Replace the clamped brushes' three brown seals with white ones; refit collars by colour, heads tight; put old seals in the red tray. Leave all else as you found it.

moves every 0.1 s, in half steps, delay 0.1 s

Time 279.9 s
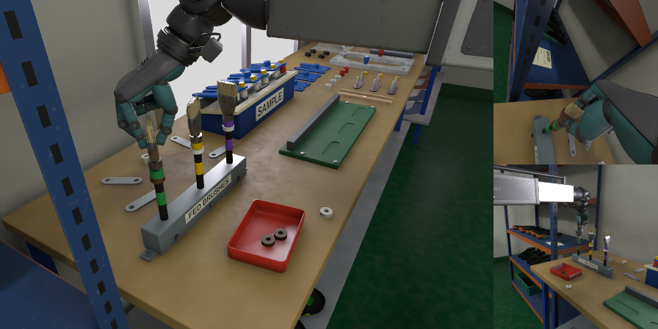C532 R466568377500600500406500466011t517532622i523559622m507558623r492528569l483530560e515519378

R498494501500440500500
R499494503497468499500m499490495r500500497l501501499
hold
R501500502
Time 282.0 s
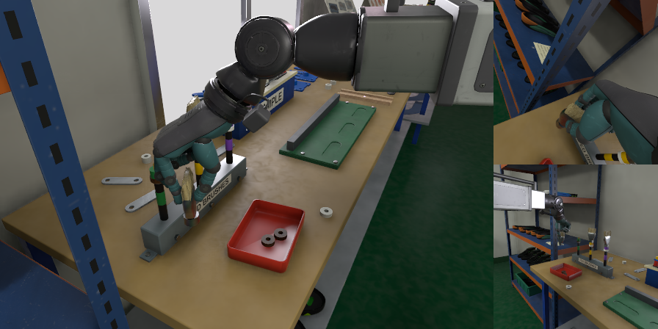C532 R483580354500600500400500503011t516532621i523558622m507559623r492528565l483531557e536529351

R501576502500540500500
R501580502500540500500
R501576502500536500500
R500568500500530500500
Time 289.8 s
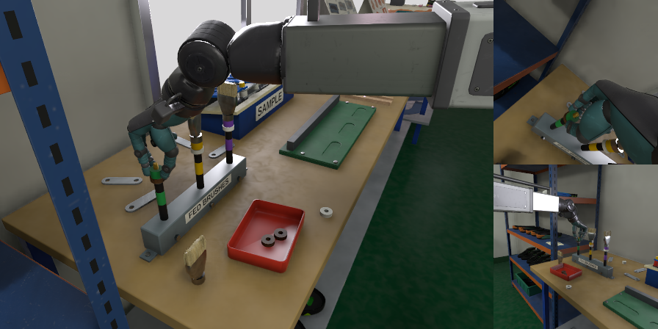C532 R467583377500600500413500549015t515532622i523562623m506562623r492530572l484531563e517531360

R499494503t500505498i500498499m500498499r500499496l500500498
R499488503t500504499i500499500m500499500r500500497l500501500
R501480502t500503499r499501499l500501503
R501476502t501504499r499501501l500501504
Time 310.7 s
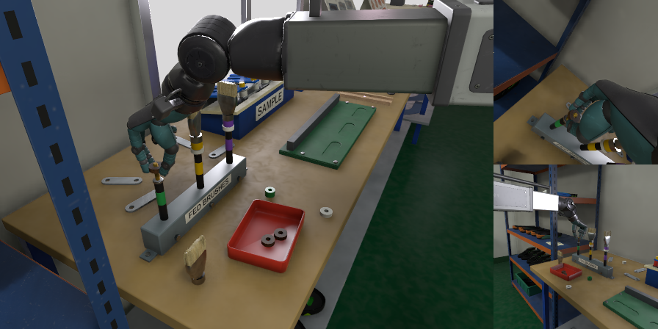C532 R467581376500600500413500549016t516534621i523564623m507566623r492529566l484531557e518529360

R501480502t502525488i498486496m498483493
R499480503t503529486i498485496m498482492
R499476503t504532483i498483494m499480490
R501474502500502500500t504533482i498482494m500479490
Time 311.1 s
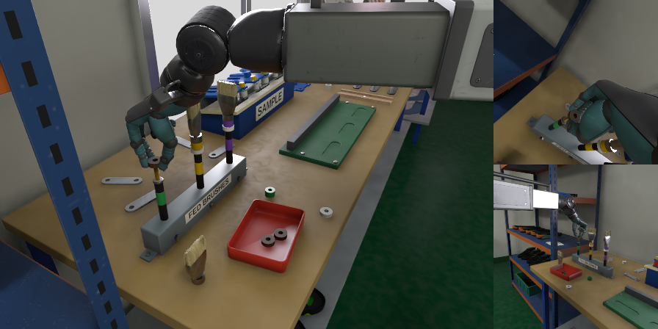C532 R467578376500600500413500549015t516534621i523564623m505565623r492529565l484531557e517527360

R504470503500510500500
R506466503500520500500i497484495m497480490
R521480505500526500500
R540504506500532500500t505531484i496487496m496481491r500500498
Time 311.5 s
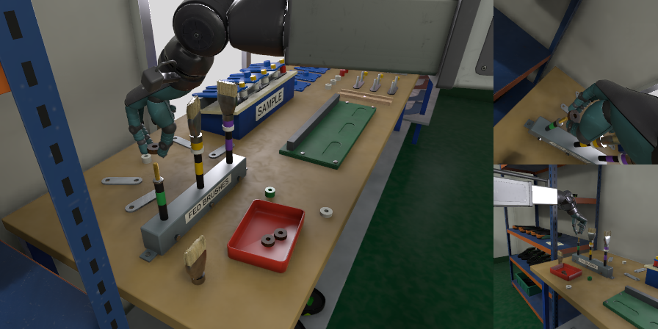C532 R468571376500600500418500557015t515533621i525562622m508565623r492529565l484531557e517522358

R550522509500536500500t503524489i497490497m498484493l500500499
R552530508502538499500t504525488i498488496l499500500
R549532507502538499500t504529486i498486496m499482492l500500501
R548532508499540498500t504532483i498484495m499480490
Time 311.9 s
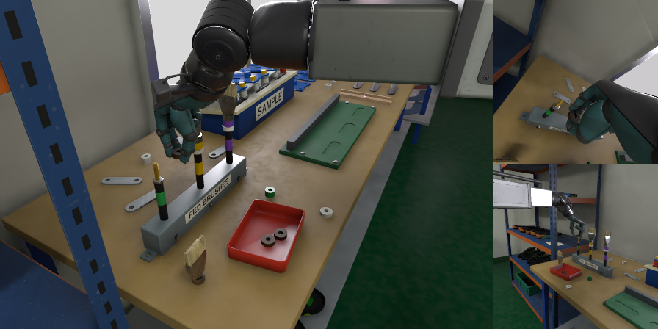C532 R479577378499600500438499578015t516534621i524563622m506565623r492529564l483531556e525526352

R546534509499540498500t504533482i497483495m499479490
R545534507499540498500
R544532505500538500500
R542532506500538500500
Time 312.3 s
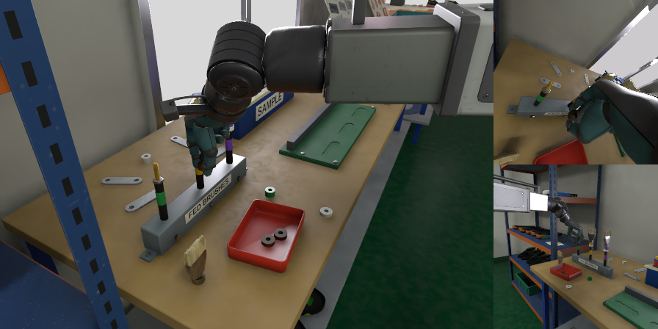C532 R488583379499600500459500591015t516534621i523563623m505565623r492529564l483531556e527530350

R541532507501540497500
R541534507501540497500
R541536507499540498500
R541536507499540498500
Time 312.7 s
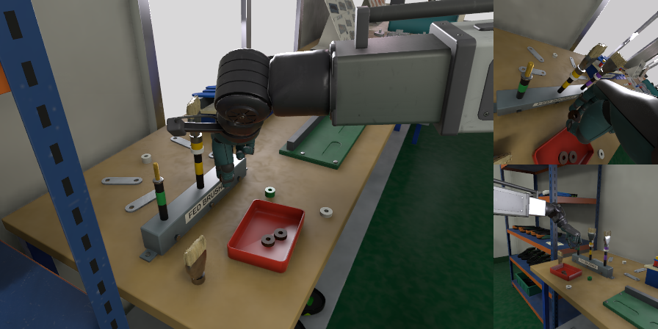C532 R496590379499600500486500599015t516534621i523563623m504565623r492529564l483531556e529536348

R541538507499538498500t503532483i498482494
R538538507500538500500
R538542507500540500500
R535546506499540498500t499524487i498491497m501476488
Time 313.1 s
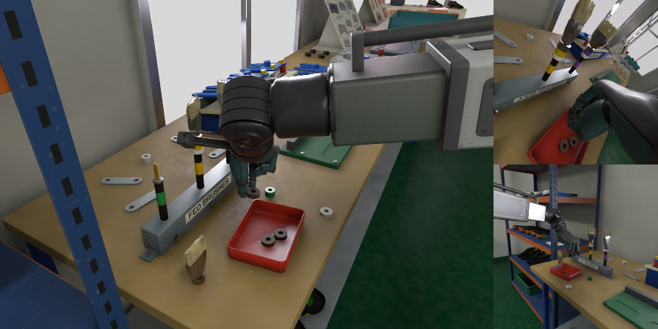C532 R506599381499600500518500598000t516549616i523555620m505551617r492529564l483531556e529544348

R529552507499540498500t504519489i498488496m500493497
R522556506499538498500t499488506i501509502m502511506r499503514l499501514
R514558504499536498500t499491506i501505501m502508506
R504552503499530498500t499494505i500503501m502505505
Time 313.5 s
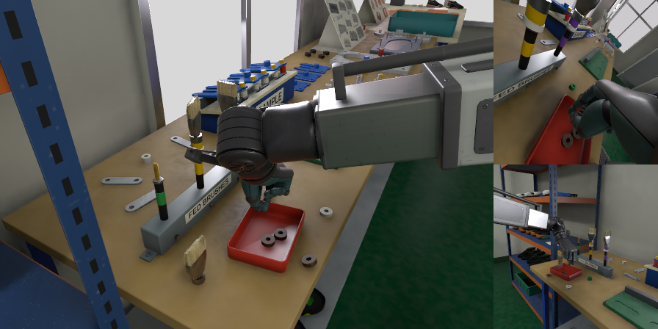C532 R511610381499600500545500590000t516544619i524560622m506556621r492530575l482531567e526553350

R499530503500518500500t499500503
Rt500503501m500496501
Ri500498499m500495500l500501501
R501498502500500500500t500495500m500502500
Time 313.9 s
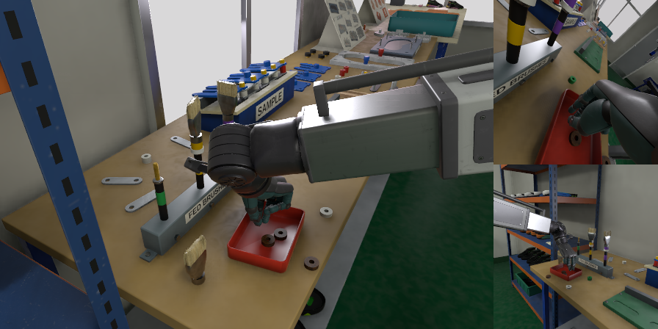C532 R511614381499600500552500586000t515543622i524560622m506554623r492532578l482532570e524557351

R502486499t500491499i500502500m500507499
R508472493t500489499i500506501m500511499
R527468474t500488500i500509501m500511500
R549472452t500488500i500510501m500511500
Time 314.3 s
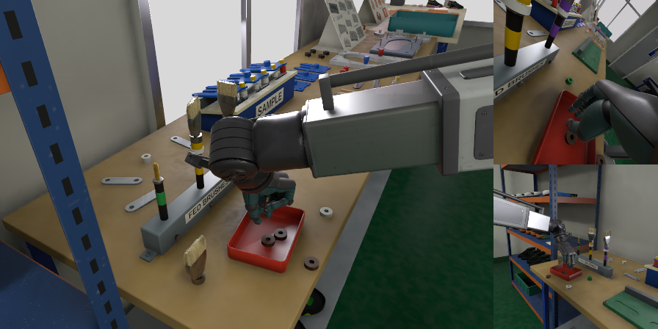C532 R513609379499600500552500586016t515532622i524564622m507564623r492532578l482532570e526553348

R564480438499500498500t500490500i500509500m500509500
R568488433t500494500
R562494439
R552496449
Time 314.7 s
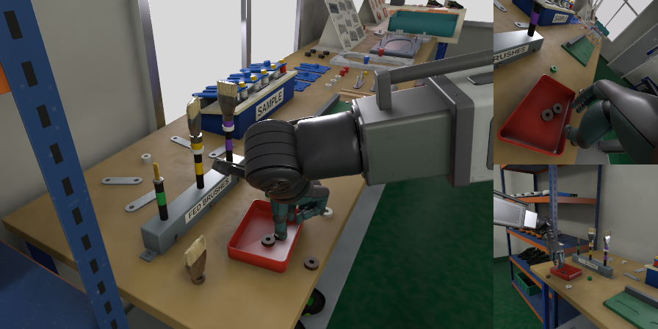C532 R525606367499600500552500586034t515523622i524572623m507572623r492532578l482532570e536550340

R535504465
R521512480
R510510492
hold
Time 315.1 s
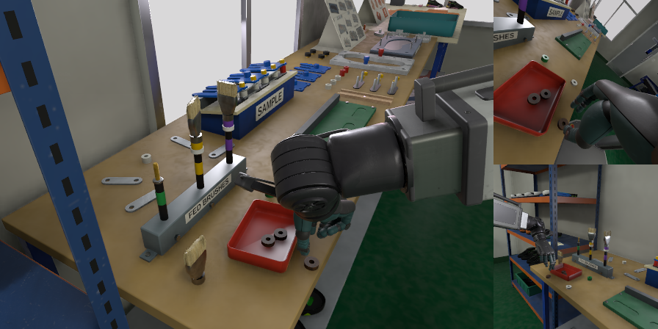C532 R532608360500600500552500586035t515523622i524573623m507573623r492532578l482532570e545550333

hold
R499502503
hold
hold
hold
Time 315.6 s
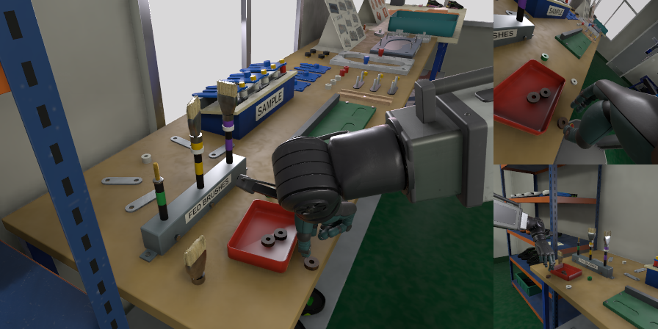C532 R532608360500600500552500586035t515523622i524573623m507573623r492532578l482532570e545551332

R499502503
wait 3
Rt500499500i500502500m500499500
Rt500492502i499509501m499491497
Rt500481502i496520499m498482488
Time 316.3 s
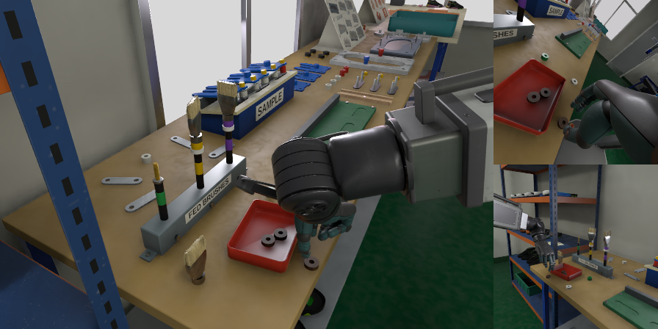C532 R532608360500600500552500586036t515522622i524574623m507572622r492532578l482532570e545551333

Rt500473501i494525497m499472476
Rt500475498i494521495m501473470
Ri495512497m501483477
Rm501494489
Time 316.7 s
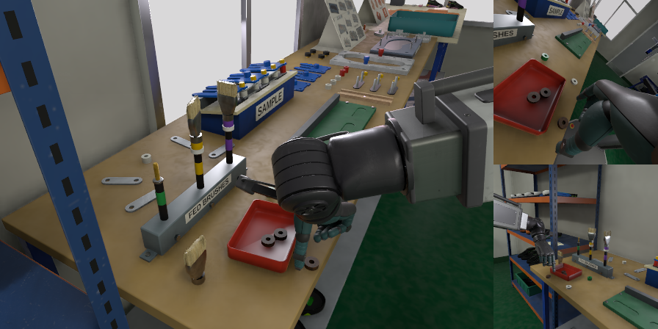C532 R532608360500600500552500586061t515494623i517601620m506540595r492532578l482532570e545551333

Rm500498495
hold
R499506503t500505500i500497501m500499498
R501514502t500508500i500494502
R503520501502498499500t500511500i500491502
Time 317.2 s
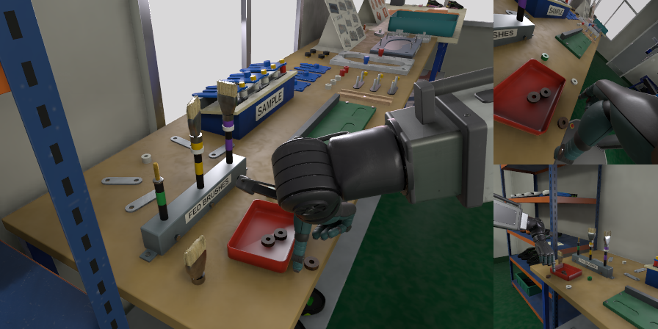C532 R532609360500600500552500586063t515491622i515602619m506537587r492532578l482532570e545551333

R503522501t500510499i500490502
R503522501t500510495i500491498
R503522501499498498500t500511488i500491493
R503522501502496499500t500509487i500491488
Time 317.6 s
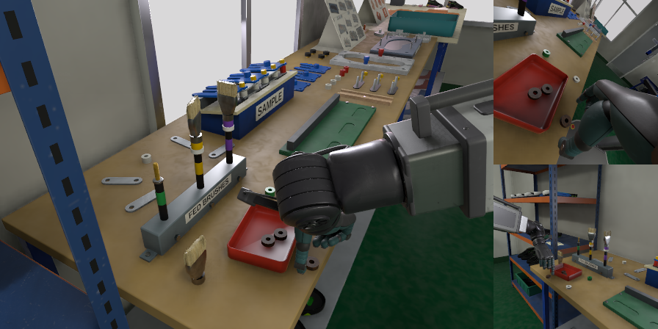C532 R532613360500600501551499586044t515505620i515591621m506536587r492532578l482532570e545555332

R504522500t501510489i501491486
R504516500t501509493i501490490
R501508502t501505497i501494495
Rt501504498
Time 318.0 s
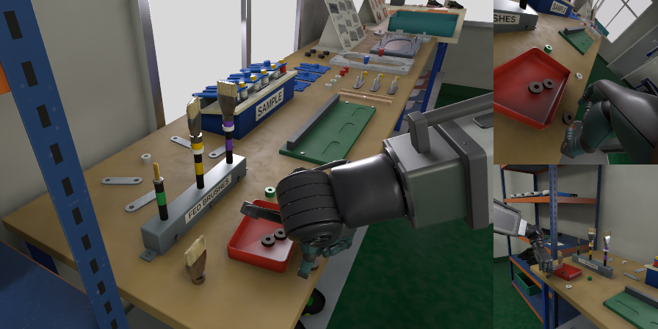C532 R533617359501600502549498587025t516518606i516578606m506536587r492532578l482532570e546559331

Ri500499500
Rt500506499i501494498m500499499r500499498l501500499
Rt500501500i500499500m501500500r500499500l501500500
Rt500502499i500498499m500501500
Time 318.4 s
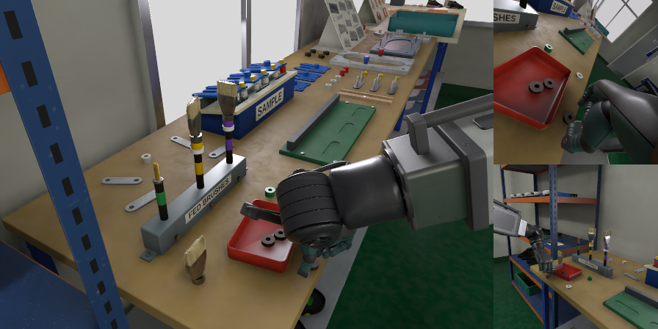C532 R533618359501600502549498587018t517522605i517575605m506536586r492532578l482532570e546559331

Rt501508498i501493498m500499497r500499497l501500498
Rt500501500i500498500m499500500r500500499l500500501
Rt500497500i500501501m500500501
Rr500501501
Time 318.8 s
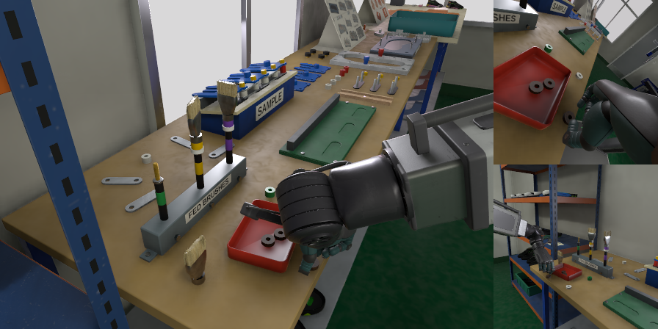C532 R533617359501600502549498587010t517527604i517570604m506536585r492531577l482532569e546559331

R498504501
R498512501
R498518501
R501520502
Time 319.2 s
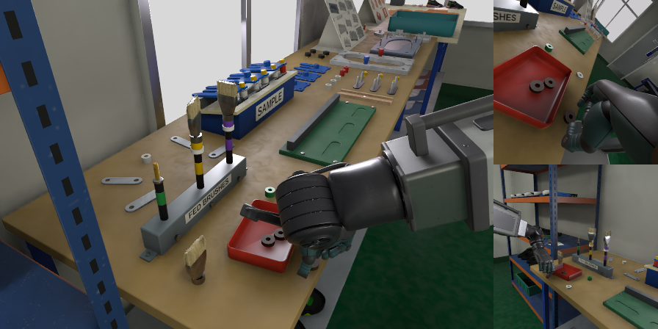C532 R533619359501600502549498587016t517523604i517572605m506536587r492532578l482532571e546560331

R501518502
R499516503
R499512503
R499510503
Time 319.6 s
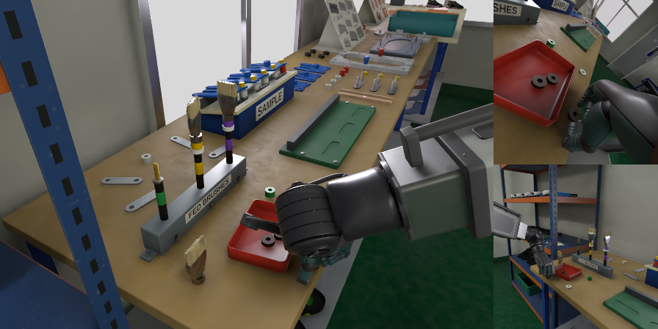C532 R533622359501600502549498587016t517523604i517572605m506536587r492532578l482532571e545563331

hold
hold
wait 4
Rt500503500i500497501
Rt500505500i500496500
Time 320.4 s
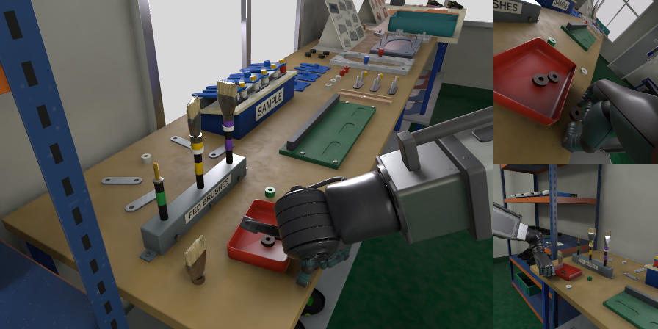C532 R533623359501600502549498587016t517523604i517572605m506536587r492532578l482532571e545564331

Ri500495500
Ri501495500
Rt501502500i501495500
Ri501495500
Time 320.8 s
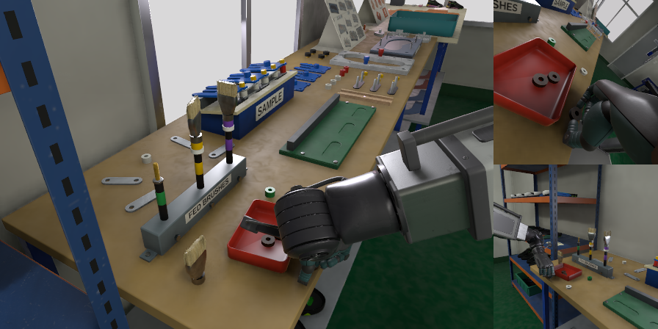C532 R533623359501600502549498587008t517528604i518567605m506536587r492532578l482532571e545564331

Rt500502500i500495499
Rt500499500i500499500
Rt500501499i500498499m500499498r500499498l501500499
Rm500498496r500499496l501499497
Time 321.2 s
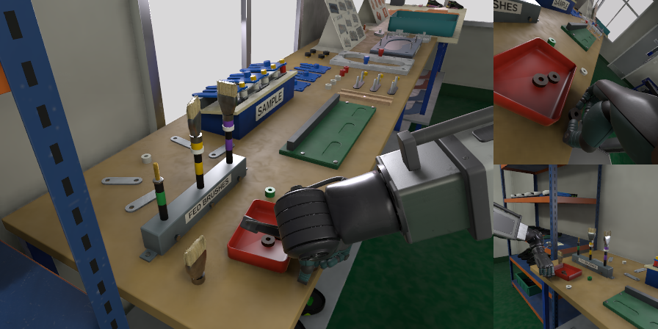C532 R533623359501600502549498587007t518528604i518565605m506536586r492531578l482532570e545564331

Rt500503499i500497499m500498496l502499496
Rt500503499m500498496r500499496l501499496
Ri501496499m500499496r500499496l501500497
Rm500499496r500499496l501500497
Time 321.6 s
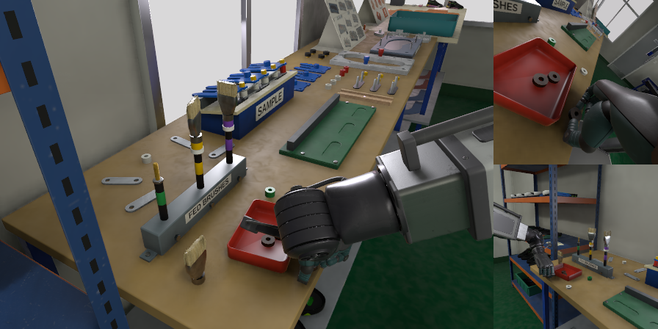C532 R533623359501600502549498587005t518529604i518565605m507534581r492530574l483531565e545564331

Rm500499497r500499496l501500497
Rm500500497r500499496
R499496503
R499490503
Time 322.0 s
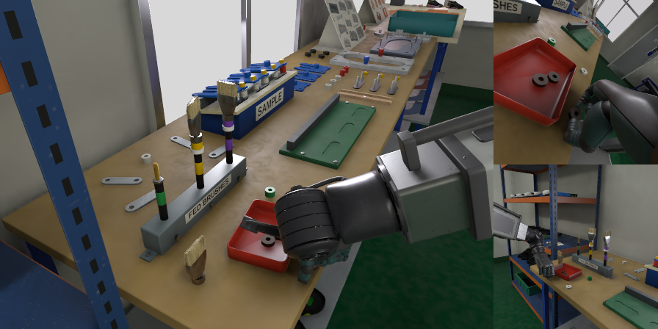C532 R533623359501600502549498587004t518530604i518565605m507533578r492529570l483531562e545564331

R501486502
R501476502
R499462503
R490456508
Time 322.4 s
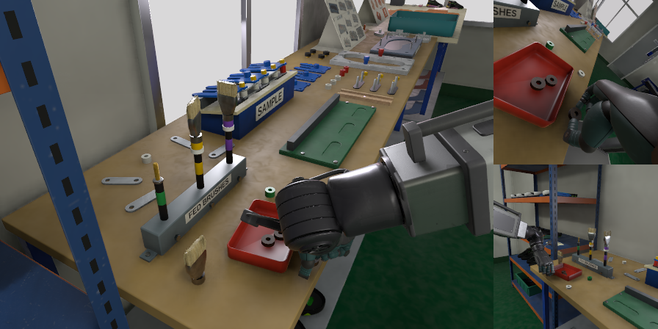C532 R533618359501600502549498587004t518529604i518565605m507533577r492529570l483531562e546559331

R479460516
R458470532
R437482548497498499500
R423494558
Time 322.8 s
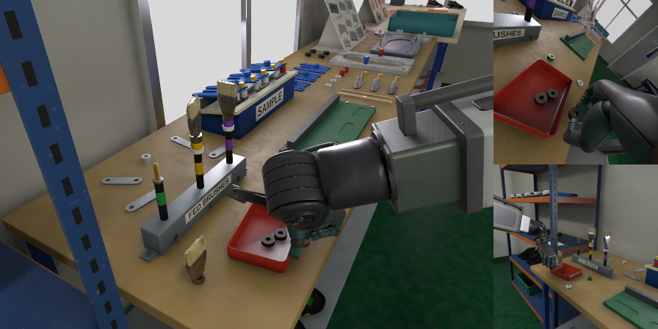C532 R527612363501600502549498587004t518529604i518565605m507533577r492529570l483531562e542555333

R418502559498500501500
R427512554
R442524543
R460534531
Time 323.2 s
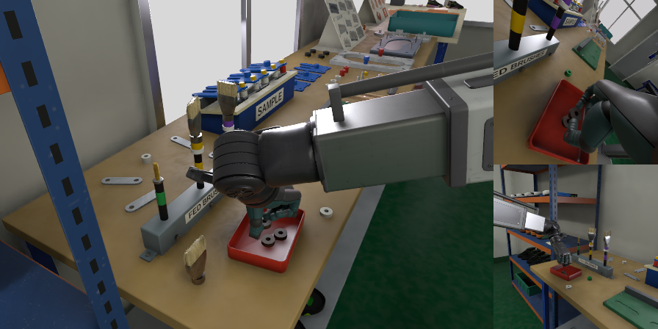C532 R512613374501600500549499587004t518529604i518565605m507533577r492529570l483531562e526555344

R481542515499500503500
R494540506
R501530502
R501520502
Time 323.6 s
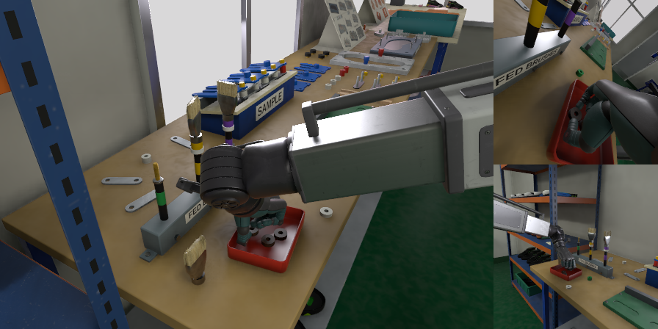C532 R508621377500600500549500587004t518529604i518565605m507533577r492529570l483531562e521562347

hold
hold
hold
Rt500501499i500498499
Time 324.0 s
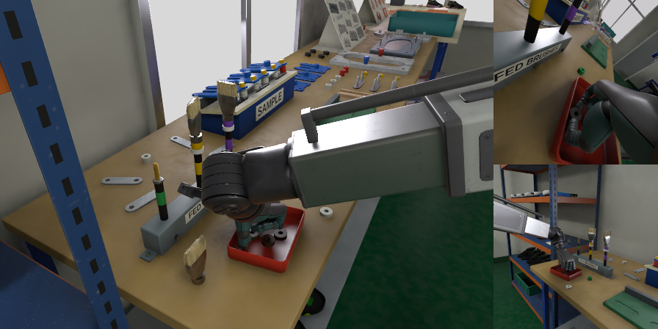C532 R508622377500600500549500587004t518529604i518565605m507533577r492529570l483531562e521564347

Rt500500499i500500499r500500499
Rt500499500i500501500r500500499
Rr499500500
Rt500498500i500501500r499500500
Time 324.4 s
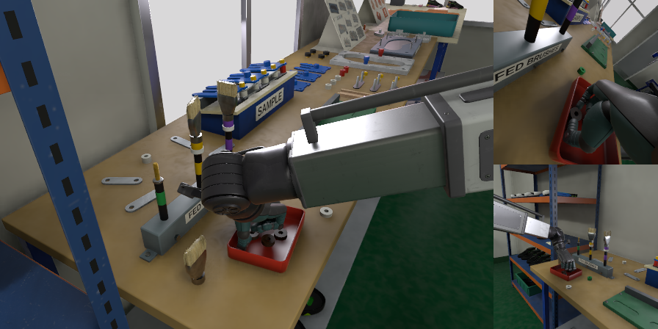C532 R508622377500600500549500587006t518529604i518566605m507533577r492529570l483531562e521564347

Rt500498500i500502500r500500499
Rt499494502i499506501m500500501r501500500l500500501
Rt499495500i498508500m500501505r500501503l500500502
Ri498508501m500502507r499502505
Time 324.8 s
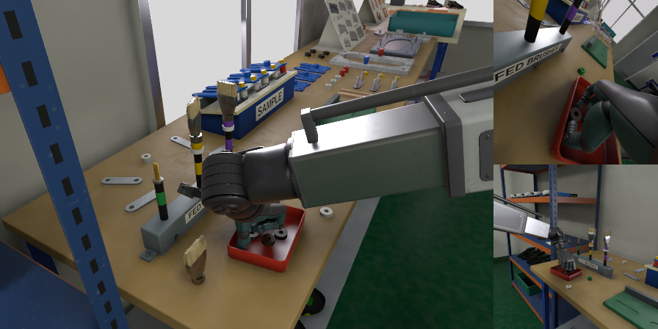C532 R508622377500600500549500587011t517525605i518569605m507533577r492529570l483531562e521564347

Ri499506500m500502507r499502506l500500502
R501490502m500501503r499501503l500501502
R499472503500502500500m500501503r500500503l500502506
R511458508500504500500i500499500r500500502
